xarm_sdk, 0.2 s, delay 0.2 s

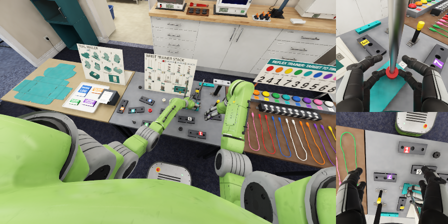R 476 -233 181, 0 0 -100, -14 99 0, 126, tips 18 -74 147, 18 74 147, -18 74 147, -18 -74 147. L 655 -109 53, 57 -59 -57, -72 -69 0, 42, tips 18 29 146, 18 -29 147, -18 -19 146, -18 20 146. Base. Camera 99 11 802, 49 10 -87, 19 -98 0
right.set_servo_cartesian([476.3, -232.5, 180.5, 180.0, -0.1, -172.1])
right.set_gripper_position(850)
right.move_thumb(18.4, -73.8, 146.7)
right.move_index(18.4, 73.7, 146.7)
right.move_middle(-18.4, 73.7, 146.7)
right.move_ring(-18.4, -73.7, 146.7)
left.set_servo_cartesian([654.8, -109.4, 53.1, 179.8, -55.0, -46.2])
left.set_gripper_position(283)
left.move_thumb(18.4, 29.1, 146.3)
left.move_index(18.4, -28.9, 146.7)
left.move_middle(-18.4, -18.8, 145.9)
left.move_ring(-18.4, 20.0, 146.3)
base.move(0.0, 0.0, 0.0)

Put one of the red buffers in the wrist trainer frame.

right.set_servo_cartesian([476.2, -232.1, 180.6, 180.0, -0.1, -172.1])
left.set_servo_cartesian([654.7, -109.3, 41.3, 180.0, -54.9, -46.3])
left.set_gripper_position(284)
left.move_thumb(18.4, 29.2, 146.4)
left.move_index(18.4, -28.9, 147.0)
left.move_middle(-18.4, -4.1, 140.5)
left.move_ring(-18.4, 4.4, 140.6)
